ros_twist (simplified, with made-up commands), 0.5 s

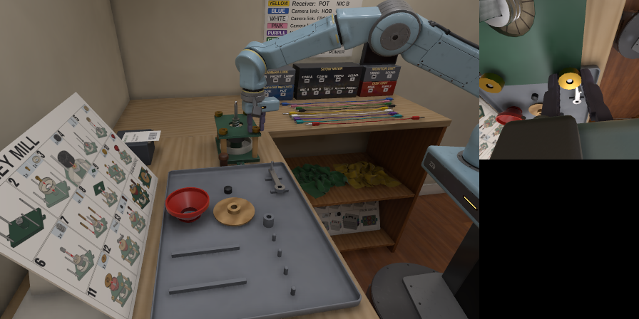R 741 -53 117, 0 0 -100, -93 -37 0, 26. Camera 710 713 451, 8 -86 -50, -100 -9 0

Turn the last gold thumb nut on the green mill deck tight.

twist: {linear: {x: 0.000, y: -0.018, z: 0.000}, angular: {x: 0.01, y: 0.01, z: -1.44}}
gripper: {position: 0.016}
